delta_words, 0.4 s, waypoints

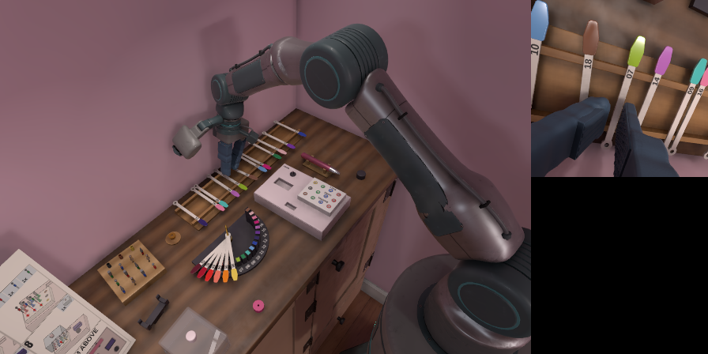R -153 719 714, -15 97 -17, -62 -23 -75, 12. Camera 768, -4 73 69, 100 6 0

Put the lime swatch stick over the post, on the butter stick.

R left 8 down 13 near 10 tipaway 0
